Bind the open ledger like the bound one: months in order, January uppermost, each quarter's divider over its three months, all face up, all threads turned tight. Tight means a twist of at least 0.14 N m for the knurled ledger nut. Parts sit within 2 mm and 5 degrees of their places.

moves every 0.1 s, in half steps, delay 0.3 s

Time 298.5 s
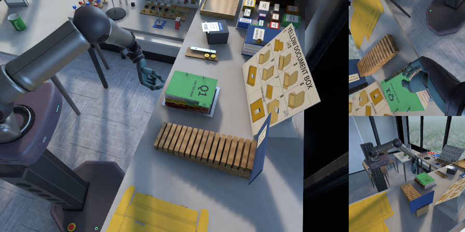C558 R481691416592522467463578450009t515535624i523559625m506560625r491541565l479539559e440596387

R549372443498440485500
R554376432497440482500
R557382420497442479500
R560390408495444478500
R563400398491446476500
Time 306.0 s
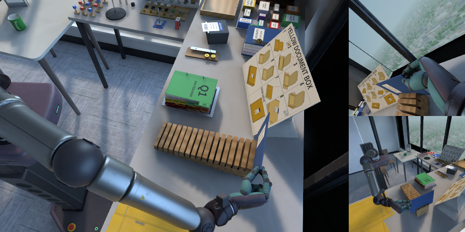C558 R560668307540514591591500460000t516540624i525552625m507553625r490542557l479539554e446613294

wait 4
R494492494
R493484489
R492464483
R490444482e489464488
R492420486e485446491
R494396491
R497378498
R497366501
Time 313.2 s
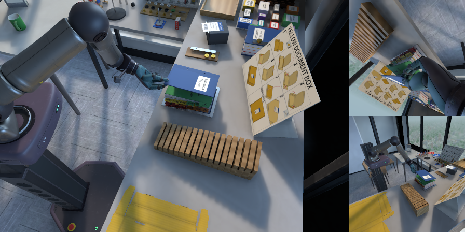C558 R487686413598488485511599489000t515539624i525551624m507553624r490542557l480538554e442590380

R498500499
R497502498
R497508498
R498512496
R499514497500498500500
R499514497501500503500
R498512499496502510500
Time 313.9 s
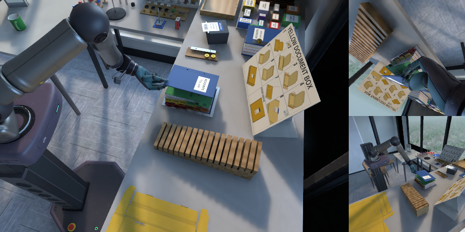C558 R487687413598488486511599489000t515539624i525551624m507553624r490542557l480538554e442591381

R497510498490504520500
R497508498485506528500
R497506498483506534500
R496506500483508539500
R496506500482508541500
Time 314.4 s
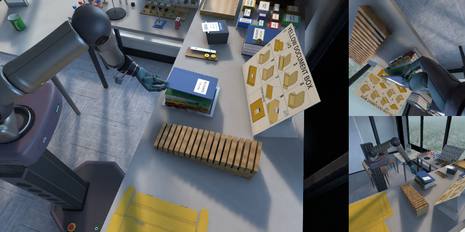C558 R487690413599492485506599487000t515539624i525551624m507553624r490542557l480538554e443593380

R497506501483508539500
R497504501484506533500
R498504499488504523500
R497502498
hold
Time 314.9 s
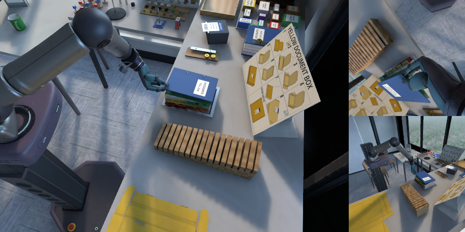C558 R487693413597516480480595476000t517540624i525554625m506551624r490542557l480538554e444592376

hold
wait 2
R497496498t501520492i497490496m499492495l500499500
R495494497t501500500i500499500m500499500l500500501
R488492500t500498500i500502500m500502500l500501500
R479490503t500496500i500504500m500504500l500501500
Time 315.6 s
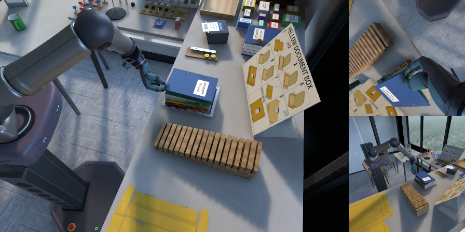C558 R487694413594524477470591472000t518540624i525555626m506551624r490542557l480538554e445593375

R464492508t499495499i500506499m500507499r500499502l500500501
R454492514t498495500i499505499m500507500r500499504l500500503
R462496512t498497500m500505501
Ri498500500r500497504l500501503
R490498501r500498504l501500502
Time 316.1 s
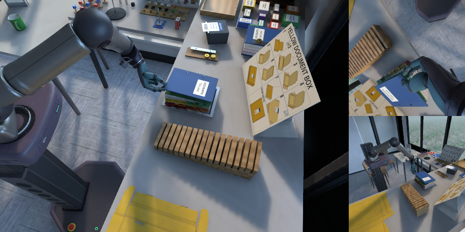C558 R483693414594524477470591472009t517535624i525561625m506558624r490542558l479538555e445592376

Ri500499500
Ri500499500r500500502l500500501
hold
Rr500501501
Rt499495501i500506502m500497498
Rt499482503i498521503m499486486
Rt499467502i495534501m499482468r500500501
Rt500464498i492535496m499489460
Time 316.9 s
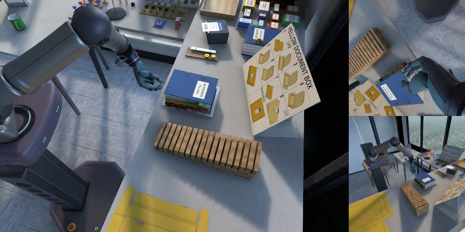C558 R479692416594524477470591472013t516533624i524561625m506561625r490539565l478539559e444592378

Rt500473496i494523495m501498469
Rm501501483
Ri499503499m501500493
hold
R497496498t500508502i499492502
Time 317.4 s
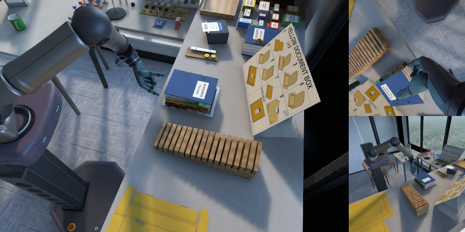C558 R480692416594524477470591472065t515493625i516603625m505544581r490540566l478539559e444592378

R497480498t501516501i500483500
R498460499t501515499i500484497
R498442499t500510495i500488491
R499438497t500509490i501488484
R497452498t501511485i501489487
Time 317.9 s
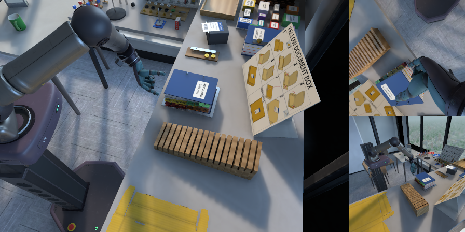C558 R479692416594524477470591472059t515496625i515596625m506544575r490540566l478539559e443591378

R497472498t501511487i501490492
Rt501511492i500498498
Rt500505498i500498499
Rt500506498i501491497m500500498r500501499l501500499
Rt500502499i500497500m500500499r500501500l501500500
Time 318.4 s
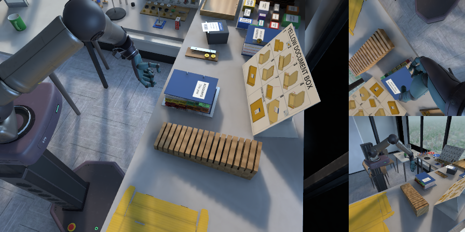C558 R479682416594524477470591472028t516516609i516574608m506544575r490540566l478539559e442585375

Rt500501500r500500501
Rt500501500i500498501r499500500
R499498497499496502500t500498501i500501501m500500501r500500501
R499496497494492506500t501500500
R498496496490486508500
